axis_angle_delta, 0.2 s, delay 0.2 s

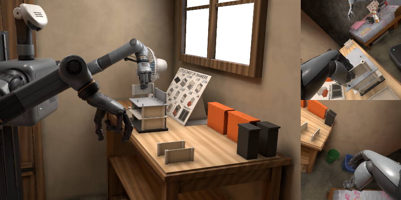R 480 -399 960, 0 0 -100, 100 0 0, 50, tips 17 14 124, 27 80 125, 6 80 125, -13 40 67. L 482 447 961, 3 -7 -100, -35 93 -8, 0, tips 16 -39 123, 24 -52 125, 6 -53 124, -13 -42 57. Base. Camera 656 -1287 1262, -7 97 -21, 100 8 1

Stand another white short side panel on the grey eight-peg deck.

right position: 0.0 0.0 0.0; gripper: 5.0; thumb: 0.0 0.0 0.0; index: 0.0 0.0 0.0; middle: 0.0 0.0 -0.1; ring: 0.0 0.0 0.0
left position: -0.1 -0.1 -0.1; rotation: 0.68 -0.69 0.27 0.1; thumb: 0.3 -2.3 -1.0; index: -0.1 1.6 -0.7; middle: 0.0 1.0 -0.5; ring: 0.0 -0.1 -0.1
base: 0.0 0.0 0.0
